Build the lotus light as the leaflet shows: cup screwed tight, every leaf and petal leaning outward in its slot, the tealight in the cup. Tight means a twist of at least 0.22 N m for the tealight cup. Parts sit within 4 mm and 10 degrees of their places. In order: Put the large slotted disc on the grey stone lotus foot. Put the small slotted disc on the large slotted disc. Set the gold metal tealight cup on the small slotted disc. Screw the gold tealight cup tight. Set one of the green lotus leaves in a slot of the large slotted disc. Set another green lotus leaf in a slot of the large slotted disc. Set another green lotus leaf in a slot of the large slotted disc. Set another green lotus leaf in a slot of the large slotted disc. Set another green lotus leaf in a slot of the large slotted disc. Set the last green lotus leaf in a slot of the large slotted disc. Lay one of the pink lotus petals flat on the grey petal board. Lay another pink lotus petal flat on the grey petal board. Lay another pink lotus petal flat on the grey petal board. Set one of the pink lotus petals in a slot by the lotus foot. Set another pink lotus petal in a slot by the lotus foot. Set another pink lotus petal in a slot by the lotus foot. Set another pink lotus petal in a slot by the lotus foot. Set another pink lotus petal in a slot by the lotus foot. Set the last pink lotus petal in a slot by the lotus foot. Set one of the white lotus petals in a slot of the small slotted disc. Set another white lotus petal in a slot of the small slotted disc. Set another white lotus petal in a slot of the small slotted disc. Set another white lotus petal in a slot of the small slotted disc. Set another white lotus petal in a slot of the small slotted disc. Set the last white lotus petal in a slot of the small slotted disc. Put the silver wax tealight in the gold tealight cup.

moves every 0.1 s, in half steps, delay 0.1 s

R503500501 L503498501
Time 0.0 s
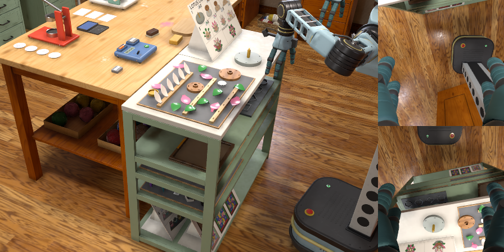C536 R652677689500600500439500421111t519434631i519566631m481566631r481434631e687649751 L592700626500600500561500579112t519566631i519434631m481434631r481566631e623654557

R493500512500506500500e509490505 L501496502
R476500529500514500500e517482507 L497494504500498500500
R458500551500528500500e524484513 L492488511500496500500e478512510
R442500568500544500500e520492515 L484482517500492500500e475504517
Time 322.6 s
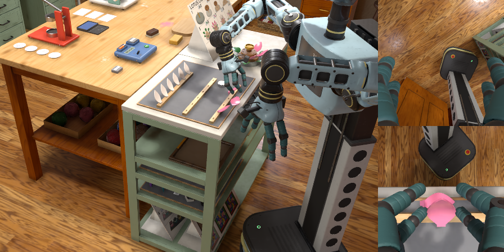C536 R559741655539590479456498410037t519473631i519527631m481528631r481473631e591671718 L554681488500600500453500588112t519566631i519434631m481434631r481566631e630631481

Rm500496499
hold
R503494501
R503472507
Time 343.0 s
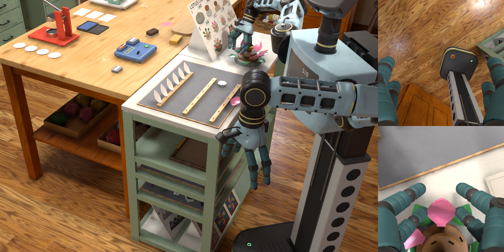C536 R566740740466589469431499573036t519474631i519527631m481527631r481473631e612667690 L539681461500600500454500589112t519566631i519434631m481434631r481566631e615631454

R500508500m500495499
hold
hold
hold
R507502505
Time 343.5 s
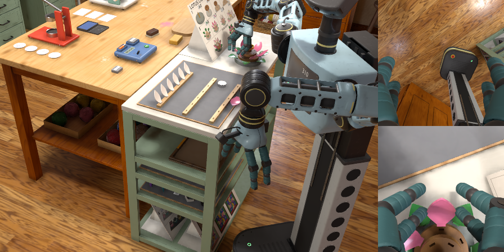C536 R566741740466589469431499572036t519474631i519527631m481527631r481473631e611667690 L539681461500600500454500589112t519566631i519434631m481434631r481566631e615631454

R514504511501500502500m500494499
R519506516
R519506517
R515508513
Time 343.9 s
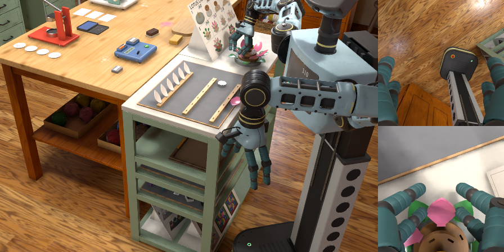C536 R568742742466589469431499573036t519474631i519527631m481527631r481473631e610669691 L539681461500600500454500589112t519566631i519434631m481434631r481566631e615631454

R508510507
R505512502
R504510498
R502510499
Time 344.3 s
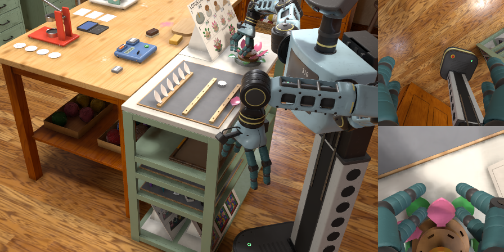C536 R569744744466589469431499572036t519474631i519527631m481527631r481473631e609671691 L539681461500600500454500589112t519566631i519434631m481434631r481566631e615631454

R502510499
hold
R502504499
Rr500504499
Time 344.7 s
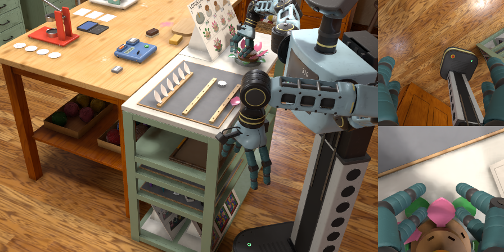C536 R569745744466589469431499572036t519474631i519527631m481527631r481473631e608672691 L539681461500600500454500589112t519566631i519434631m481434631r481566631e615631454

Rm500493499
hold
hold
hold
R502502499r500506499
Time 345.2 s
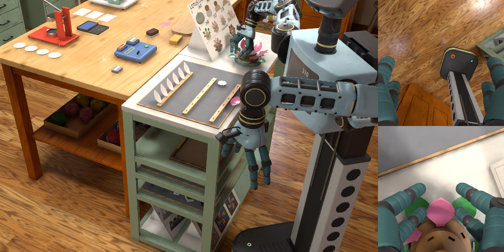C536 R569745744466589469431499572036t519474631i519527631m481526631r481472631e608672691 L539681461500600500454500589112t519566631i519434631m481434631r481566631e615631454

R502506499
R502508499m500495499
R502508499
hold
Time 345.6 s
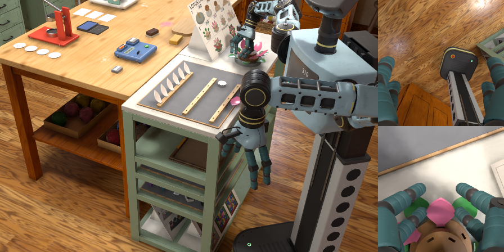C536 R569747744466589469431499573036t519474631i519527631m481526631r481472631e608673691 L539681461500600500454500589112t519566631i519434631m481434631r481566631e615631454

Rt500495500i500505500m500500499r500502499
Rm500501499r500501499
Rm500501499r500500499
Rm500501499
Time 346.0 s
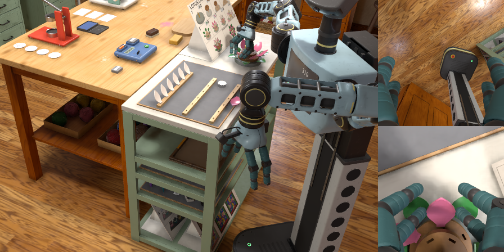C536 R569747744466589469431499573045t519469631i519530631m481528631r481472631e608673691 L539681461500600500454500589112t519566631i519434631m481434631r481566631e615631454

Rm500502500r500499500
Rm500502500r500499500
Rm500502501r500498500
Rm500502501r500497501
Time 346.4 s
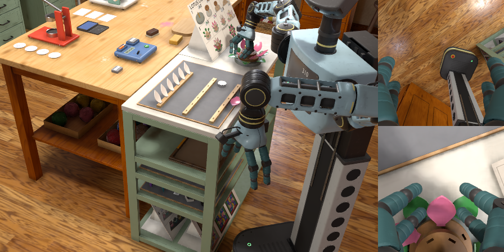C536 R569747744466589469431499573046t519469631i519531631m481530630r481471630e608673691 L539681461500600500454500589112t519566631i519434631m481434631r481566631e615631454

hold
hold
R501482497
R501464497
R501454497
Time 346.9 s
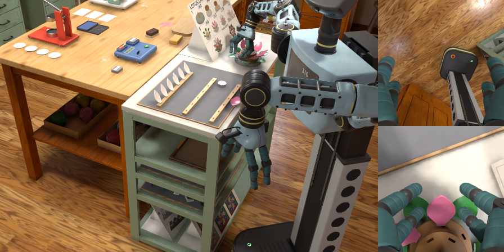C536 R569745744466589469431499572046t519469631i519531631m481531631r481468631e608671691 L539681461500600500454500589112t519566631i519434631m481434631r481566631e615631454

R502456499
R501470497
hold
hold
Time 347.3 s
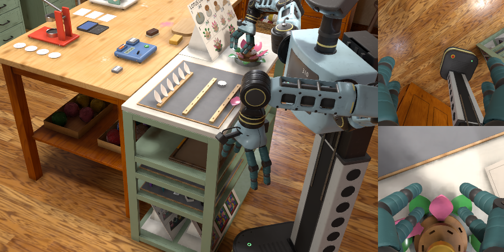C536 R569740744466589469431499573046t519469631i519531631m481531631r481468631e609668691 L539681461500600500454500589112t519566631i519434631m481434631r481566631e615631454

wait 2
Rt500498500i500502500m500502500r500498500
Rt500490502i500510502m500510502r500490502
Rt500478502i500523502m500523502r500478502
Rt500473500i500530500m500530500r500470500
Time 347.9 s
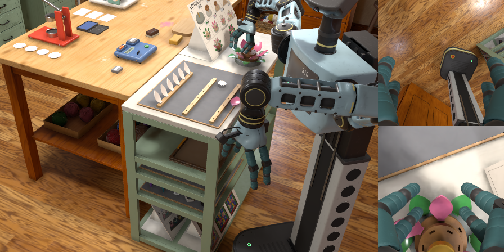C536 R569740744466589469431499572063t519459633i519539633m481539633r481460633e609668691 L539681461500600500454500589112t519566631i519434631m481434631r481566631e615631454

Rt500475498i500527498m500527498r500473498
hold
Rr500492498
hold
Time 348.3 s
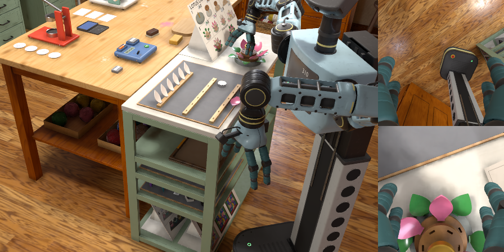C536 R569740744466589469431499572111t519435631i519565631m481565631r481435631e609668691 L539681461500600500454500589112t519566631i519434631m481434631r481566631e615631454

Rt500499500i500501500
R502490499t500512500i500488500m500488500r500512500
R502476499t500512500
R502464499t500511500i500488500m500489500r500511500
R502460499t500510499i500489499m500490499r500510499
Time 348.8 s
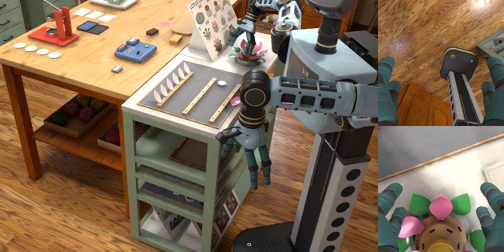C536 R569737744466589469431499572092t519446631i519555631m481555632r481445632e610667690 L539681461500600500454500589112t519566631i519434631m481434631r481566631e615631454

R502466499t500511498i500489499m500489500r500511500
Rt500511494i500489494m500489496r500511495
Rt500514486i500487487m500488489r500512489
Rt500506491i500493491m500486485r500514485
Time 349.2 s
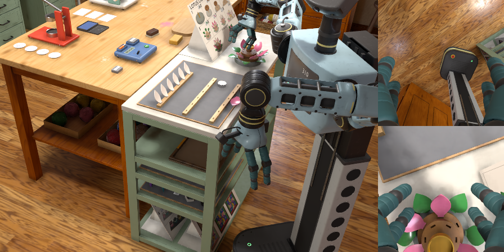C536 R569733744466589469431499572065t519460626i519542627m481543628r481458628e610665690 L539681461500600500454500589112t519566631i519434631m481434631r481566631e615631454

Rt500505492i500494492m500495491r500505491
Rt500504495i500494493m500495493r500505493
Rt500501499i500498499m500501500r500499500
Rt500501499i500500499m500499499r500501499
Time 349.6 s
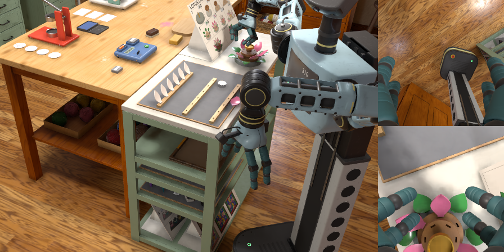C536 R569733744466589469431499572051t519466617i519534618m481535618r481466618e610665690 L539681461500600500454500589112t519566631i519434631m481434631r481566631e615631454

Rt500501499i500499499m500498499r500502499 B503504496
Rt500505498i500494498m500493498r500507498 B509514488
Rt500501499i500499499m500499499r500501499 B516526478
Rt500501499i500498499m500498499r500502499 B523537468
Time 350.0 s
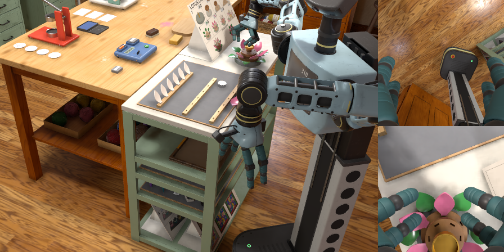C536 R573734741465589470433499575046t519469616i519532617m481531617r481469617e613664684 L534680460500600500456500590112t519566631i519434631m481434631r481566631e609631449

R498490486i500500499m500501499r500499499 B530545460
B534551456
Ri500500499m500500499 B535552454
B533550456
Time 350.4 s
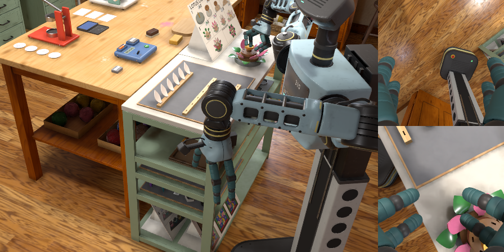C536 R585732721461589475443498582047t519468615i519532616m481532616r481468616e618664662 L511681447500600501468499595112t519566631i519434631m481434631r481566631e585631429

B530545460
B525537467
B518527476
B509514487
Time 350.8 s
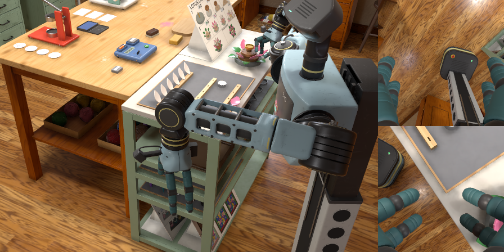C536 R593732706459589479451498587047t519468615i519532616m481532616r481468616e620665645 L492682440500600501477499597112t519566631i519434631m481434631r481566631e565631416

hold
hold
hold
hold
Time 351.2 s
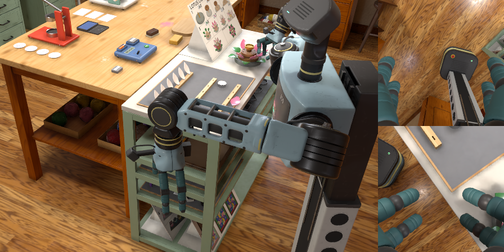C536 R594733707459589479452499588047t519468615i519532616m481532616r481468616e620665644 L492680442500600500478500598112t519566631i519434631m481434631r481566631e563631415

hold
hold
hold
hold
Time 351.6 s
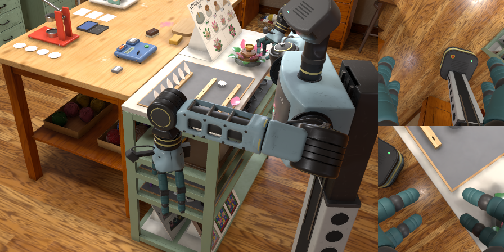C536 R594732706459589479452499588047t519468615i519532616m481532616r481468616e620664644 L491681441500600500478500598112t519566631i519434631m481434631r481566631e563631415

R501502497500498500500
R490504483507488501500
R479506466513476500500
R466508448522458500500
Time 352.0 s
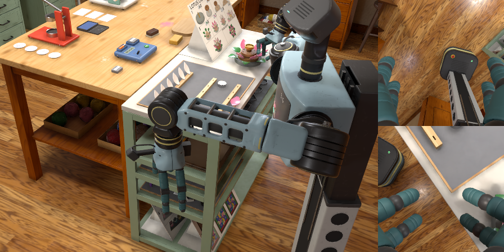C536 R592734704460589479448496585047t519468615i519532616m481532616r481468616e622663642 L492681441500600500478500598112t519566631i519434631m481434631r481566631e563631415

R460508435529444501500
R456510430534430501500
R455512429538420500500e536474465
R454512431537414498500e528480471
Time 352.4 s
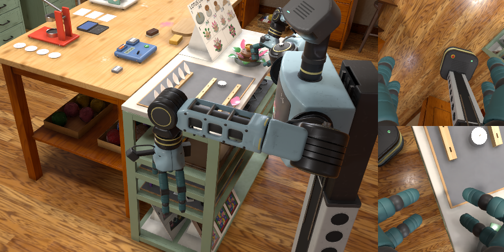C536 R586736694467593483422483560047t519468615i519532616m481532616r481468616e628657637 L492681441500600500478500598112t519566631i519434631m481434631r481566631e563631415

R456512435537412498500
R456512437534410497500
R459512438531408496500
R459512438528408493500e503486492
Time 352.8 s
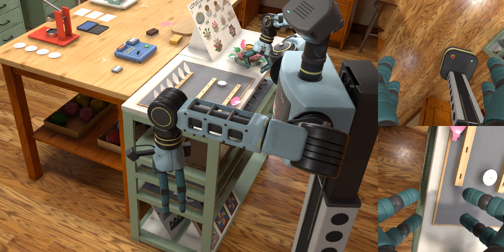C536 R578738684477597488403478511047t519468615i519532616m481532616r481468616e631654633 L492681441500600500478500598112t519566631i519434631m481434631r481566631e563631415

R459512438527406492500e498488496
R458512436524406491500e494490501
R456514437522406490500e491488504
R457514434519410489500e483490510
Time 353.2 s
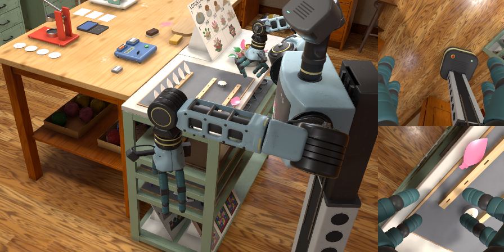C536 R572740674487599493410486458047t519468615i519532616m481532616r481468616e630652633 L492681441500600500478500598112t519566631i519434631m481434631r481566631e563631415

R456514435516412488500e478488515
R457514434513420489500e476492518
R459514438511430490500e472494520
R463516440507444492500e475502521
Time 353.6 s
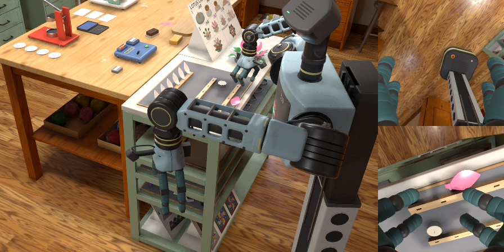C536 R565743664496600498438496421047t519468615i519532616m481532616r481468616e627650635 L492681441500600500478500598112t519566631i519434631m481434631r481566631e563631415

R467520449505456493500e471504523
R476530463502472495500
R487536477
R496530491
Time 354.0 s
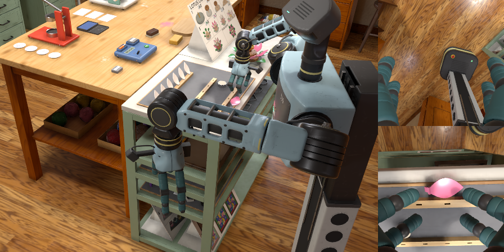C536 R560747657500600500455500411047t519468615i519532616m481532616r481468616e622651639 L491681441500600500478500598112t519566631i519434631m481434631r481566631e563631415

hold
R502506499
hold
hold
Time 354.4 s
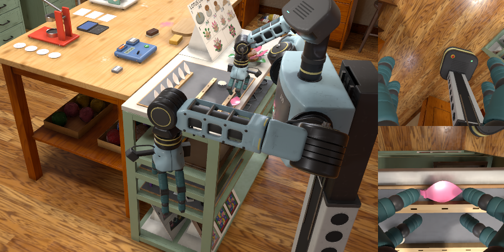C536 R560749657500600500455500410047t519468615i519532616m481532616r481468616e621652640 L492681441500600500478500598112t519566631i519434631m481434631r481566631e563631415

hold
R502514499503500505500t500495503i500504503m500504503r500496503
R503528501504500509500
R504538500506500513500i500504502m500504502
R504540500506500513500t500499501
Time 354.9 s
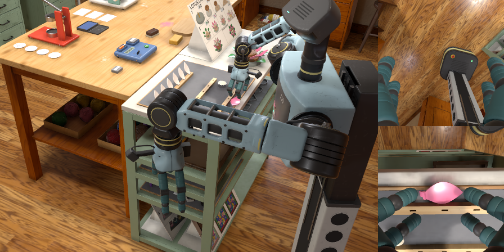C536 R560752657497600501455500411054t519464618i519535618m481535618r481465618e621652640 L492681441500600500478500598112t519566631i519434631m481434631r481566631e563631415

R503538501
R503536501
R503530501
R502526499
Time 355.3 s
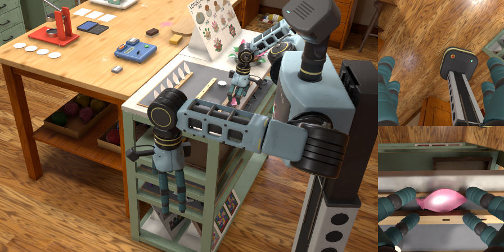C536 R560758658493600503455500411056t519464619i519536618m481536618r481464619e619653642 L492681441500600500478500598112t519566631i519434631m481434631r481566631e563631415

R505516497
R507508497
R511502495
R511500495
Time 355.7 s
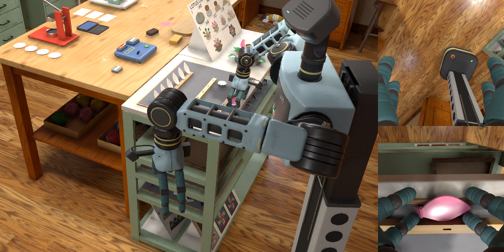C536 R560761657493600503455500410056t519464619i519536618m481536618r481464619e619654642 L491681441500600500478500598112t519566631i519434631m481434631r481566631e563631415

R509500496
hold
hold
hold
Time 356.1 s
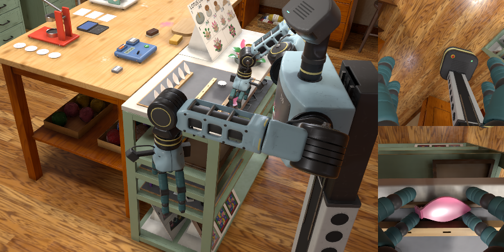C536 R561761657493600504455500410056t519464619i519536618m481536618r481464619e619653642 L492681441500600500478500598112t519566631i519434631m481434631r481566631e563631415

Rr500500499
hold
hold
hold
hold
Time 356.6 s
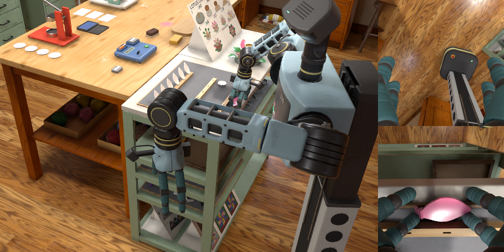C536 R561761657493600503455500411056t519464619i519536618m481536618r481465618e619653642 L492681441500600500478500598112t519566631i519434631m481434631r481566631e563631415

R496498502r500499500
R493498503
R491498504
R493500503t500503498i500498499m500498499r500501499e497508504
R496502500t500503499i500495499m500495499r500505499e499508503
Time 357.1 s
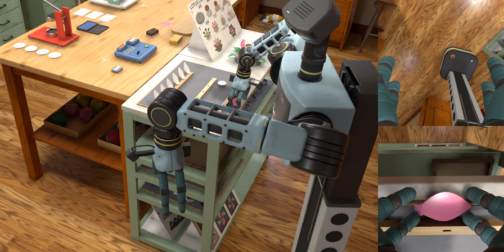C536 R560761657493600503455500410055t519464619i519536618m481536618r481464618e618654642 L492681441500600500478500598112t519566631i519434631m481434631r481566631e563631415

R498506496t500506496i500493495m500493495r500507495e499508503
R499508494t500501499i500497499m500497499r500503499
R499510494t500504498i500494498m500494498r500506498
R500508496t500501499i500501500m500501500r500499500
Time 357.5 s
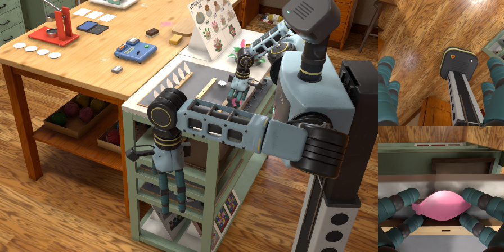C536 R559762657493600503455500410046t519469616i519531616m481530615r481470615e618655643 L492681441500600500478500598112t519566631i519434631m481434631r481566631e563631415

R501510497t500502499i500497499m500497499r500504499
R500510500t500504498i500494497m500494497r500507497
R500510500m500495498r500507498
Rt500505498i500492496m500492497r500508497
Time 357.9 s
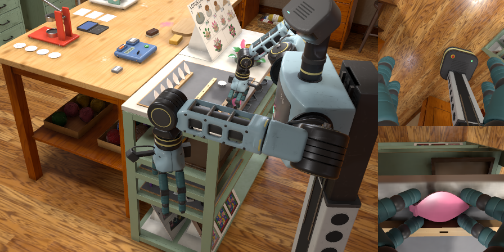C536 R559763657492600504455500411038t519472614i519527614m481527613r481473613e617655643 L492681441500600500478500598112t519566631i519434631m481434631r481566631e563631415

Rt500505497i500493496m500493497r500507497
Rt500505497i500495496m500494497
Rt500506494i500494494m500494495r500506495
Rm500494495r500506495
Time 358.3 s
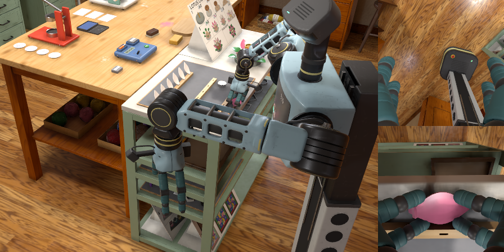C536 R559763657493600503455500411028t519477611i519521610m481521610r481479610e617656644 L492681441500600500478500598112t519566631i519434631m481434631r481566631e563631415

Rt500508496i500491495m500491495r500509495
Rt500505499i500493497m500495498r500506498
Rt500504499r500505498
Rt500504498i500493496m500494498r500505498
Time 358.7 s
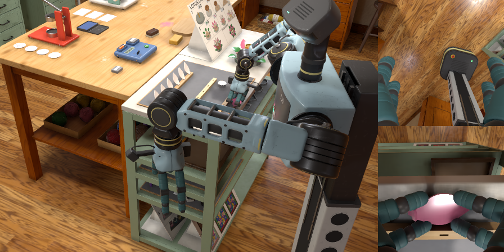C536 R559763657493600503455500411025t519479609i519521610m481519608r481481608e617656644 L492681441500600500478500598112t519566631i519434631m481434631r481566631e563631415

Rt500505497i500492495m500493497r500506497
R502500499i500491495r500507496
R502496499m500493496
R502492499
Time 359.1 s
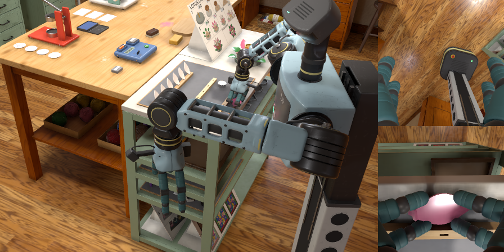C536 R559763657493600503455500411024t519480608i519521610m481519608r481481608e617656644 L492681441500600500478500598112t519566631i519434631m481434631r481566631e563631415

R502488499t500503499i500493497m500495498r500504498
R502486499
R502482499i500493496
R502482499
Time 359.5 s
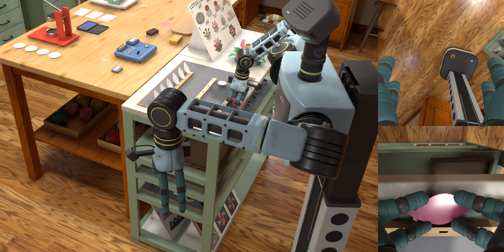C536 R559762657493600503455500410025t519480608i519521610m481520609r481481608e618655643 L492681441500600500478500598112t519566631i519434631m481434631r481566631e563631415

R502480499
R502484499
hold
hold
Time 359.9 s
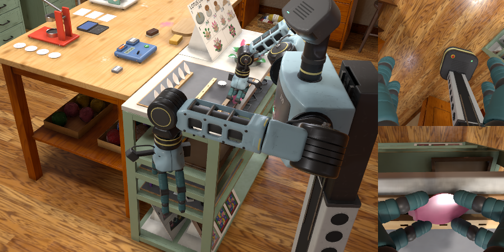C536 R559759657493600503455500411025t519480609i519521610m481520609r481481608e619654642 L492681441500600500478500598112t519566631i519434631m481434631r481566631e563631415

hold
hold
R493484503
R478472510499500498500
R453470522496500497500
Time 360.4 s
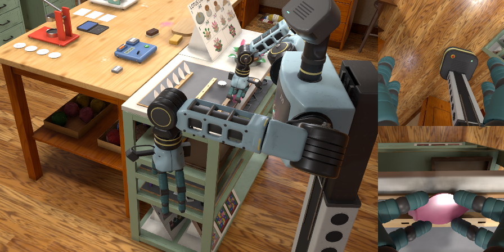C536 R559758657493600503455500410025t519480609i519521610m481520609r481481608e619653642 L492681441500600500478500598112t519566631i519434631m481434631r481566631e563631415

R428480535493500495500
R405490543490500494500e429546545
R394496548488500493500e416556547
R393496549488500493500e407558542
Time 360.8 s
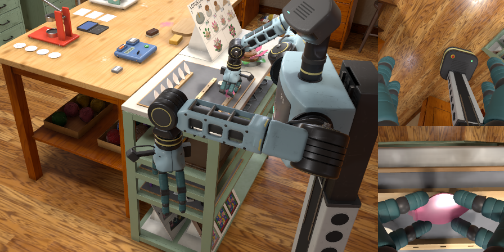C536 R547754663496600499455498411025t519480609i519521610m481520609r481481608e610659648 L492681441500600500478500598112t519566631i519434631m481434631r481566631e563631415

R398496547488500494500t500504498m500494497r500505497
R409498541491500495500i500492495m500493496r500506497
R421502533492500497500t500505498i500491495r500507497
R441514526
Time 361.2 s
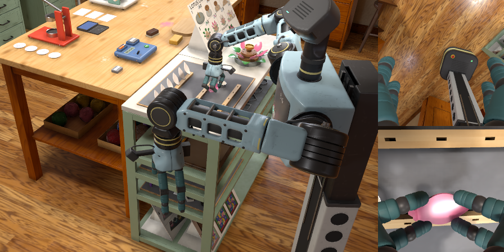C536 R531754670500600492455493411025t519480608i519521610m481520609r481481608e595667653 L491681441500600500478500598112t519566631i519434631m481434631r481566631e564631415

R461528516497500499500
R480534509
R493530503
R501520502
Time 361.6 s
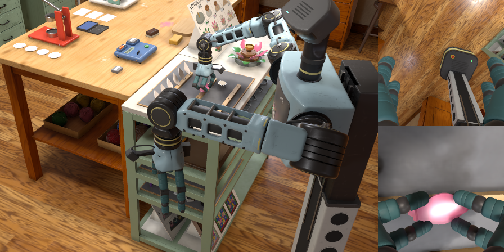C536 R524758673501599489455491411024t519480608i519521610m481520609r481482608e588671654 L491681441500600500478500598112t519566631i519434631m481434631r481566631e564631415

Rt500503499i500493496m500495497r500504498
hold
hold
hold
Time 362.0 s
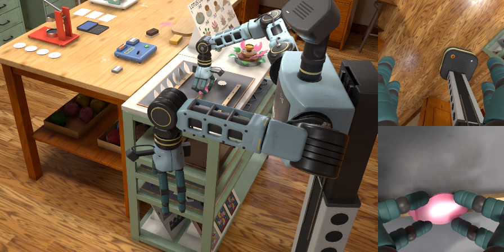C536 R524760673501599490455491411025t519480609i519521610m481520609r481481608e588671654 L492681441500600500478500598112t519566631i519434631m481434631r481566631e564631415

Ri500494496m500495498r500504498
Rt500501499i500497497m500498499r500501499
R501500497t500497500i500502498m500503500r500496500
Rt500496501i500503499m500504500r500494501
Rt500496501m500505501r500494501
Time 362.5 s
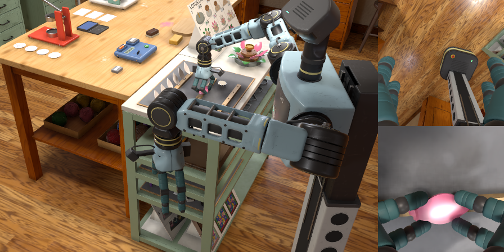C536 R524760673501599490455491411028t519478609i519523609m481521609r481479609e588671654 L492681441500600500478500598112t519566631i519434631m481434631r481566631e564631415

Rt500496501i500503500r500495501
Ri500501500r500498500
Rt500499500m500501500
Rt500499501i500501501m500501501r500499501
